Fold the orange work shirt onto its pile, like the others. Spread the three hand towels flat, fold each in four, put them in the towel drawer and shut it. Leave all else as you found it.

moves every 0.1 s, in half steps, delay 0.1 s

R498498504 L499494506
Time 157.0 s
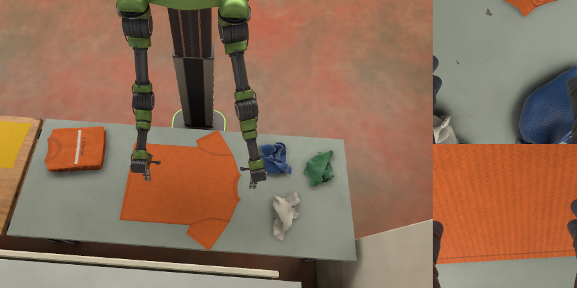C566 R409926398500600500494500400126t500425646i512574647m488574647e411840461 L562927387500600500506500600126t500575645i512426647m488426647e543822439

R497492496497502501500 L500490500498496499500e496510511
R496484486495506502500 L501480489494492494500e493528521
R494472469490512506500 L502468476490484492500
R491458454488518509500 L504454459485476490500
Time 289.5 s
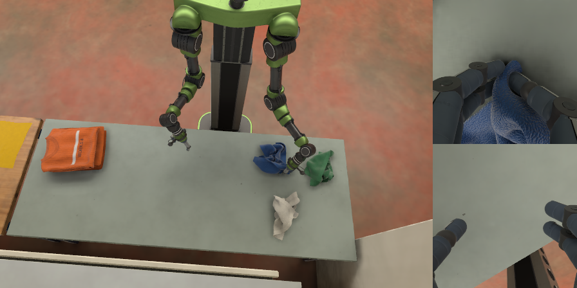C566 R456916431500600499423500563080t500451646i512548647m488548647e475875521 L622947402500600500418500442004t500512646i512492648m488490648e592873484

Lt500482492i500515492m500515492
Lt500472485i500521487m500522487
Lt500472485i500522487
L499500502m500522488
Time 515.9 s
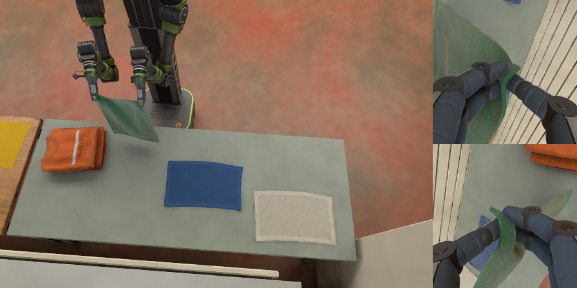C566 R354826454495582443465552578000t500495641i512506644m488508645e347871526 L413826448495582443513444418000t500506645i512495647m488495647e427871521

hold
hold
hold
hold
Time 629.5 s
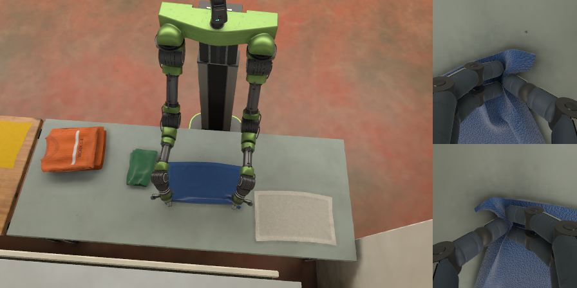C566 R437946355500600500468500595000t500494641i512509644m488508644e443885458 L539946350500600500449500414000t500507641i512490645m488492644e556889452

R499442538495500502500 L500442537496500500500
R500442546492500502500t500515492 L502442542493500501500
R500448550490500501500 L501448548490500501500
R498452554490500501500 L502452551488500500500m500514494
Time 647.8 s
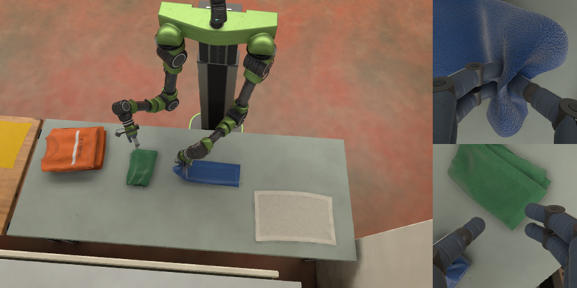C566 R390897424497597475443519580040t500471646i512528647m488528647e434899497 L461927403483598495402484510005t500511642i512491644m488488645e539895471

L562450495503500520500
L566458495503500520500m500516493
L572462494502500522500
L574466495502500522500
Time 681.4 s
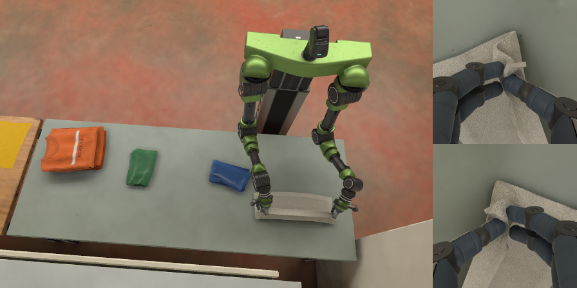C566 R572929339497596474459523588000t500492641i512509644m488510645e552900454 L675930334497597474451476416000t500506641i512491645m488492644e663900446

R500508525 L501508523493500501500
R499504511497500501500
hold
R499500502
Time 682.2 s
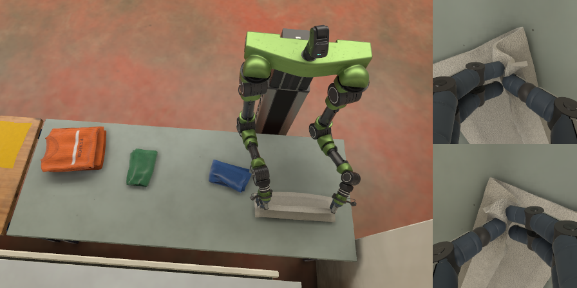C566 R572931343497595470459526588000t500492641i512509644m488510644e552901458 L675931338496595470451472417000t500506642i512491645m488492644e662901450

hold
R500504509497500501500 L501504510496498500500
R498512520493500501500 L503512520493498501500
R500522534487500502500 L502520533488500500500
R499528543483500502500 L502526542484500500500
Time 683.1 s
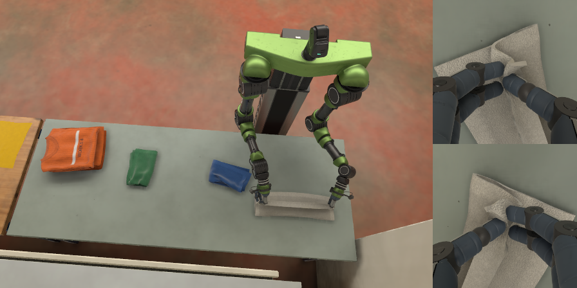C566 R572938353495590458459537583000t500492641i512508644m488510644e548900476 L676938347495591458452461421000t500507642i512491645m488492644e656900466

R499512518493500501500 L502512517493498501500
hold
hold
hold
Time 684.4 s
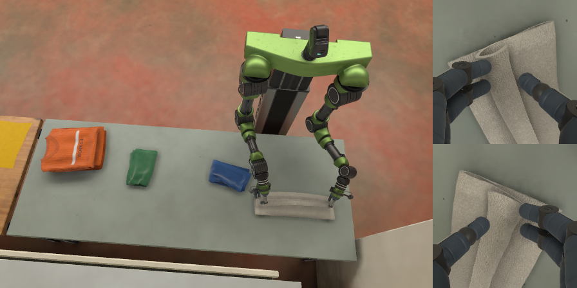C566 R572938353497596473459523588034t500473646i512525647m488525647e550901466 L676938348497596474451476416033t500526645i512476647m488476647e659901457

R497498489536500497500 L499498490536500497500t500518500i500481500m500481500
R498500495526500498500 L498498495526500498500
hold
L499498502
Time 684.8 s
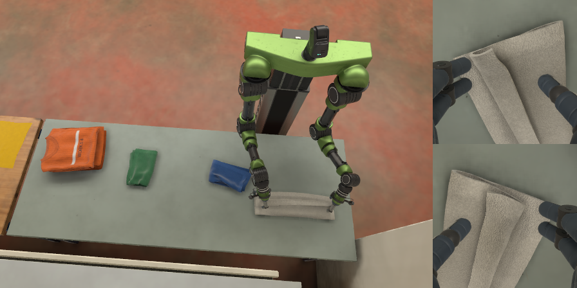C566 R572938352499600493460506591073t500454646i512544647m488544647e552900455 L676938346499600493451494413073t500545646i512456647m488456647e662901447

hold
hold
R504502500501494498500 L494500503501500498500
R510504499503488499500 L485502506503500499500
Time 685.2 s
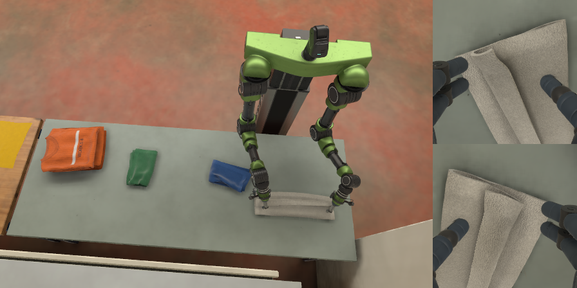C566 R572938352499600494459505591075t500453646i512545647m488545647e552900455 L676938347499600494451494413074t500546646i512455647m488455647e662901447

R515506497504480500500 L476504510505500498500
R523506496507474499500 L470506513507500499500
R525508496507470499500 L466508516507500499500
R526510498509472500500 L465512515507500499500
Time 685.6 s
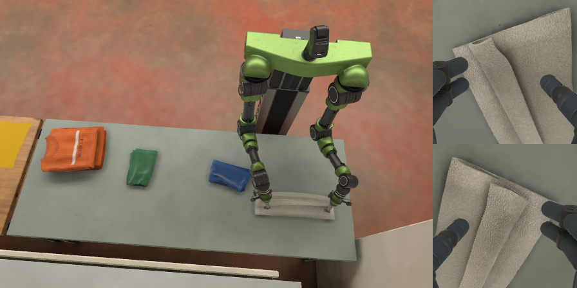C566 R575939351500600497448502585075t500453646i512545647m488545647e553900451 L672939348500600498451498413074t500546646i512455647m488455647e662901448

R525516500509478500500 L467516514510500499500
R524522502510486499500 L473522512510500499500
R520524502510494499500 L479522509509500500500
R514520503508498498500 L485518507507500499500
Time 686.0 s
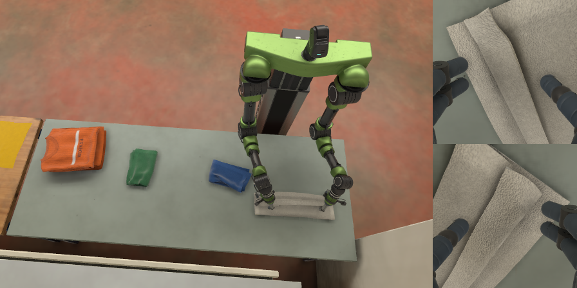C566 R580942351500600503438498578075t500453646i512545647m488545647e554899447 L666942351501600503451503413074t500546646i512455647m488455647e661901448

R507512504 L491510504504500500500
hold
hold
hold
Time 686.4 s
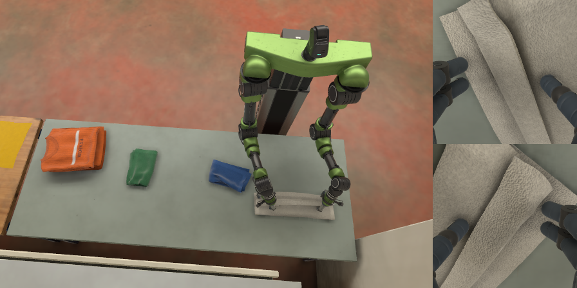C566 R581945351501600506437496578075t500453646i512545647m488545647e554899446 L665944351501600506451506413074t500546646i512455647m488455647e661901448

R501498507 L501498510
R500498516 L502498517
R503498529 L502498526
R503498536 L502498533
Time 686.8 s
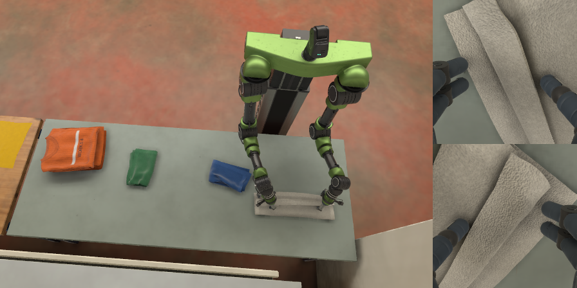C566 R582944354501600506437496578075t500453646i512545647m488545647e554899448 L665944353500600506451506413074t500546646i512455647m488455647e661901450

R503498540 L502498538
R503498540 L503498540
R504498543 L504498539
R505498541 L504498539
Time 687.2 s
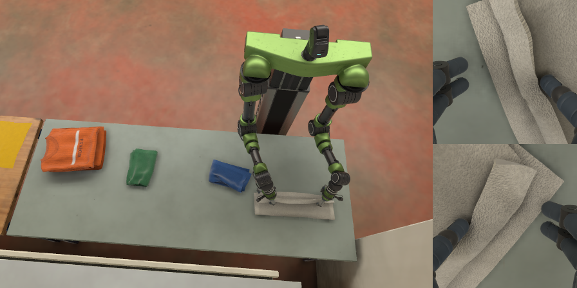C566 R582944361501600506438496578075t500453646i512545647m488545647e553900455 L666944360500600506451505413074t500546646i512455647m488455647e660901456

R505498541 L504498539
R503498540 L502498538
R503498540 L504498539
R502500542 L504498539
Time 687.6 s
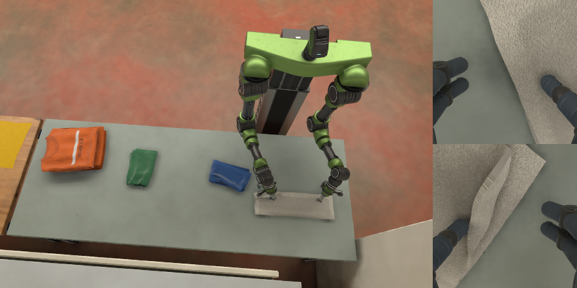C566 R583944368501600506438496578075t500453646i512545647m488545647e552901461 L666944366500600506451505413074t500546646i512455647m488455647e659900462

R505496541 L504496539
R503494540 L503492536
R502484533t500501500 L502484530
R502474526 L502474526
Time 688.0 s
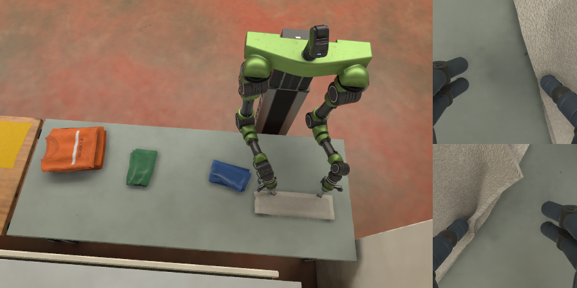C566 R584943374501600506438496578075t500453646i512545647m488545647e550901467 L667943373500600506451505413074t500546646i512455647m488455647e657900468

R502466522 L502466522
R502464517 L502464517
R501470514 L501468514
R500476512 L500476512
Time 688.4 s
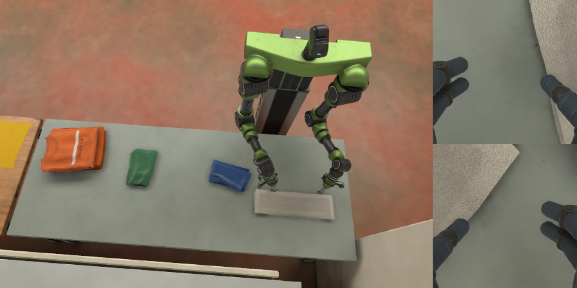C566 R584937377501600506438496578074t500454646i512545647m488545647e550901469 L667937376500600506451505413074t500546646i512455647m488455647e657899470

hold
R500492504 L500494504
hold
hold
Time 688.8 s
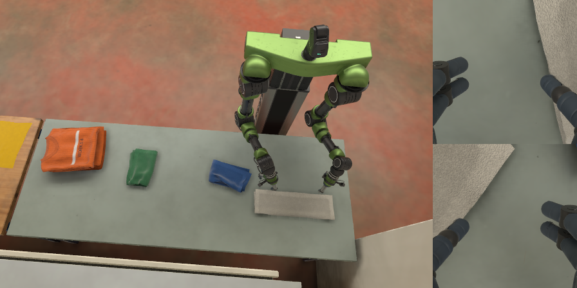C566 R584935378501600506437496578074t500454646i512545647m488545647e549901469 L668935377500600506451506413074t500546646i512455647m488455647e657899470

hold
R484490500497500501500 L487494495497506501500
R467480498495502502500t500505500i500496500m500496500 L471488486496514500500t500499500m500501500
R442468493490502501500t500503500i500497500m500497500 L452478476493522501500t500496500i500503500m500503500
R425458491488502500500t500506500i500495500m500495500 L438472468490530501500t500498500i500502500m500502500
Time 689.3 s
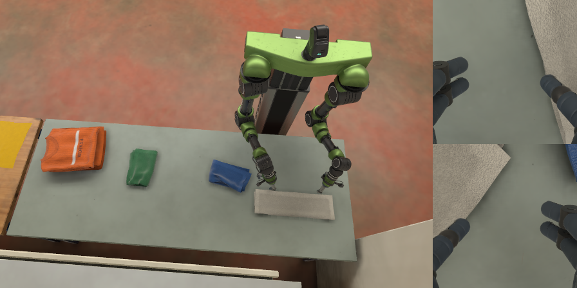C566 R579933377500600503438498579069t500456646i512543647m488543647e549901470 L663934374501600504445504417073t500545646i512455647m488455647e658900469

R414452490486504501500t500515498i500488499m500488499 L429470463488534500500t500495500i500504500m500504500
R412450491486504501500t500505500i500495500m500495500 L427470462488536500500t500499500i500500499m500501500
R410450490485504503500t500506499i500495499m500495499 L427470462488536500500t500501500i500501500
R410450490485504503500t500499500i500500501m500500501 L424470463487536502500t500501500m500501500
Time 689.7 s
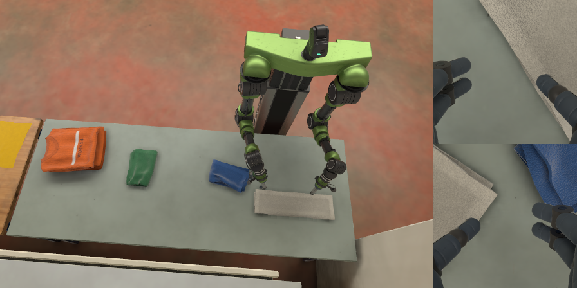C566 R564924375500600494440505580054t500465645i512536646m488536646e550900473 L651928367501600497428499430068t500542646i512457646m488458647e660900463

R414454490487504502500t500499500i500499500m500499500 L421476466487536502500i500501500
R418458492487504502500t500501500i500498500m500498500 L414484469490536501500t500499500
R424466493490502501500t500504500i500497500m500497500 L407494474496534500500t500496500i500503500m500503500
R428472495492502502500t500503500i500497500m500497500 L402502479498534499500t500499500i500501500m500501500
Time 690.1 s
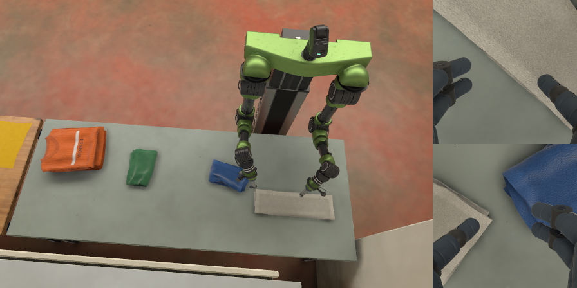C566 R549916373499599486441511580051t500466645i512534647m488534646e552901472 L635925361500600491415495448067t500542646i512458647m488459647e661901455

R434478496495502502500t500505500i500496500m500496500 L399510484498532499500t500496500i500503500m500503500
R438482496495502502500t500512497i500490498m500490498 L400512487498530499500t500499500i500501500m500501500
R440484497495502502500t500502500i500498500m500498500 L400514487498530499500t500500499
R438484496495502502500t500508499i500493499m500493499 L400514487499530497500t500501500
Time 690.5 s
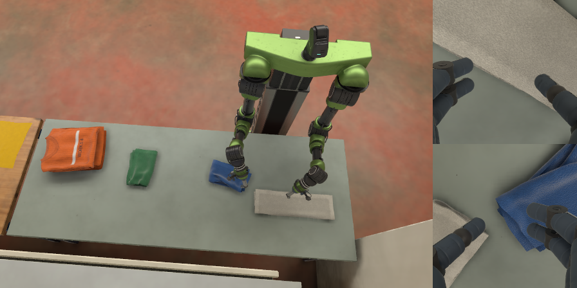C566 R537913372498598483442513581035t500475644i512527646m488527646e552901468 L617928358499600491406496466063t500540645i512460647m488460647e658901447

R438482496495502502500t500497502i500501501m500501501 L400514487499530497500
R438482496493502501500t500500501i500498500m500498500 L399514484498532499500t500499500i500501500m500501500
R440482497t500502500i500498500m500498500 L398514486500532500500t500499500
R440482497495502502500t500501500i500498500m500498500 L400514487500530500500
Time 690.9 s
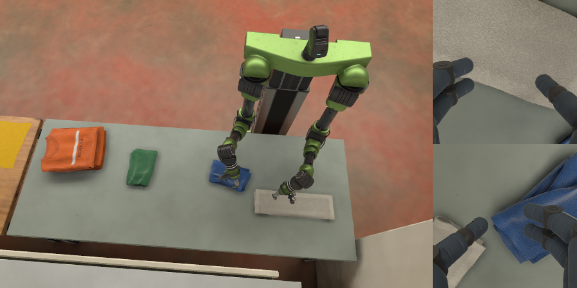C566 R526910371498598479443516581035t500474645i512526646m488526646e550901464 L599931355499600490401498484063t500540645i512460647m488461647e653899438

R440484497495502502500t500504499i500497500m500497500 L400514487501530498500t500496500i500503500m500503500
R442484498495502502500t500510497i500493498m500493498 L403514486499530497500t500499500i500501500m500501500
R451486498496502500500t500502500i500499500m500499500 L417510489498526499500
R462488499t500507498i500494499m500494499 L438508493500520500500
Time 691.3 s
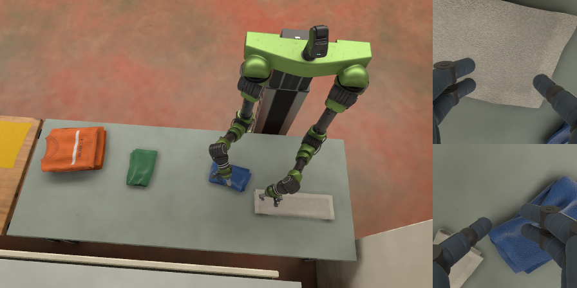C566 R515907370497597476444518581023t500481643i512521645m488521645e547901460 L582933352500600491400500502060t500539645i512462647m488462647e644896429

R479492500497500501500t500495502i500502501m500502501 L465504497
Rm500501501
hold
Rt500497501
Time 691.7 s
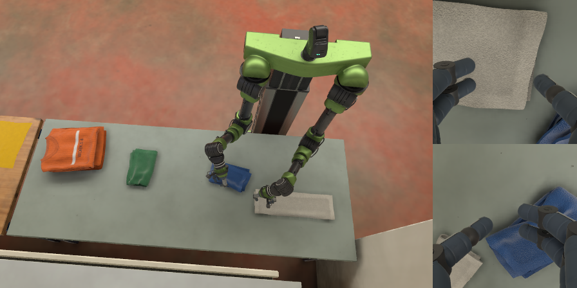C566 R512907370497597475444519581028t500477645i512522646m488522646e546900459 L577934352499600491400500507060t500539645i512462647m488462647e642895426

hold
L502498501
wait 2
R504498502 L504498500
hold
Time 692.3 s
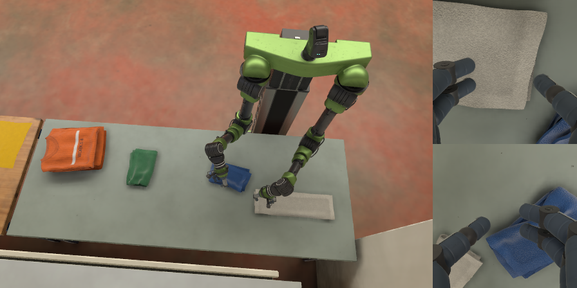C566 R512907370497597475444519581030t500476645i512523646m488522646e546900459 L577934352499600491400500507060t500539645i512462647m488462647e642895426

hold
hold
L502506501i500501500
L501514503t500499500m500501500
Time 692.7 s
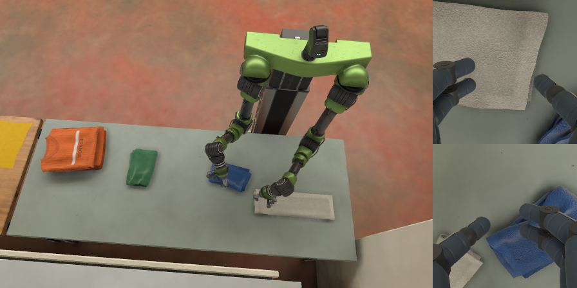C566 R513907370497597475444519581030t500476645i512523646m488522646e546901459 L577934351499600491400500507060t500539645i512462647m488462647e642895426

L503526504
L503534504
L504540502t500496500i500503500m500503500
L502540501t500499500i500501500m500501500
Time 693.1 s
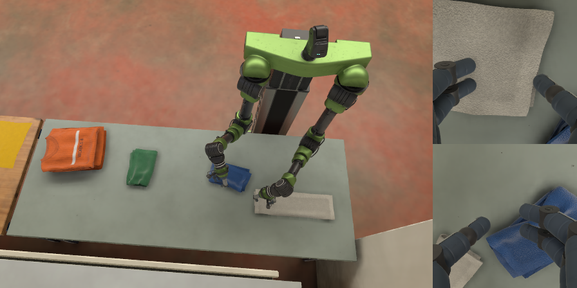C566 R513907370497597475444519581030t500476645i512523646m488522646e546901459 L577940351499600491400500507058t500538645i512463647m488463647e643895427

L502534501t500496500i500503500m500503500
L502526501t500501500i500501500m500500499
Li500501500m500500499
Li500499500m500499500
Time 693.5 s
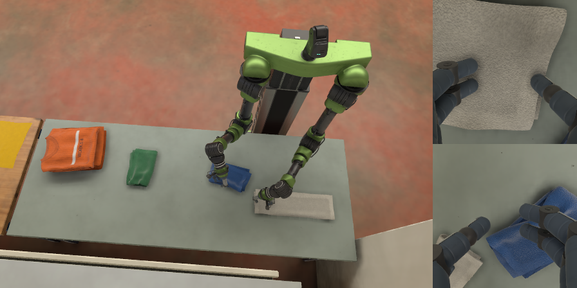C566 R513907370497597475444519581030t500476645i512523646m488522646e546901459 L577945351499600491400500507055t500536645i512465647m488465646e643895427

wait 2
L502502501
L502504501
L502508501
L502508501
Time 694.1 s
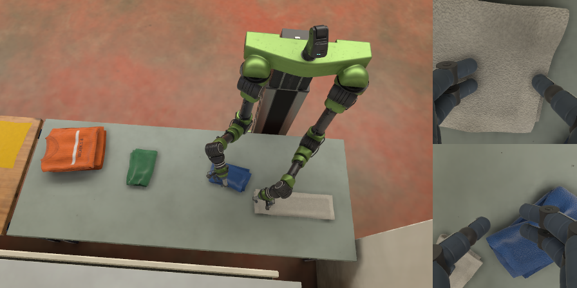C566 R513907370497597475444519581030t500476645i512523646m488522646e546900459 L578946351499600491400500507056t500537645i512464647m488464646e643895427

L504508502t500496500i500503500m500503500
L506508501t500487498i500510499m500510499
L508506502t500477494i500518496m500517497
L508506502t500473491i500522494m500522495
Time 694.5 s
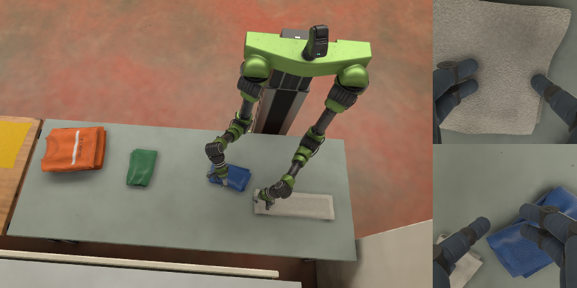C566 R513907370497597475444519581030t500476645i512523646m488522646e546900459 L578946351499600491400500507046t500531645i512468646m488468646e643895427

L508506502t500477492i500520495m500521495
R502498501 L506504501t500488497i500513498m500513498
L506502501t500497501i500506500m500506500
L509504500t500501503i500503501m500503501
